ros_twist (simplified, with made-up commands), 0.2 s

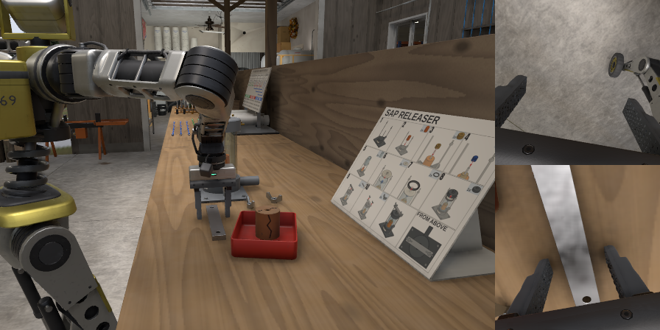R 299 -306 14, 0 -1 -100, -83 56 0, 60. L 160 553 252, 0 0 -100, 0 -100 0, 110. Base. Camera -244 -986 342, 68 70 -23, 71 -70 -1

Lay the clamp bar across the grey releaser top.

right_twist: {linear: {x: 0.000, y: 0.000, z: 0.002}, angular: {x: 0.01, y: -0.01, z: 0.00}}
right_gripper: {position: 0.027}
left_twist: {linear: {x: 0.000, y: 0.000, z: 0.000}, angular: {x: 0.00, y: 0.00, z: 0.00}}
left_gripper: {position: 0.110}
cmd_vel: {linear: {x: 0.000, y: 0.000}, angular: {z: 0.00}}
